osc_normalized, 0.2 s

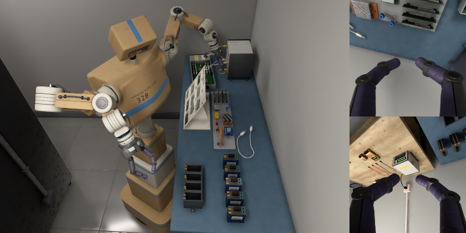R 432 -416 449, 56 -6 -83, 9 100 0, 25, tips 0 -21 146, 0 21 146. L 235 598 277, 40 6 -91, -63 75 -22, 24, tips 0 21 146, 0 -20 146. Base. Camera 855 -772 1248, -44 57 -69, 82 57 -6

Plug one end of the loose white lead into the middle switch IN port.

[0.005, -0.013, -0.005, 0.000, 0.000, 0.000, 0.60, 0.000, 0.000, 0.000, 0.000, 0.000, 0.000, 0.004, -0.012, 0.005, 0.000, 0.000, 0.000, 0.62, 0.000, 0.000, 0.000, 0.000, 0.000, 0.000, 0.174, -0.312, -0.003]
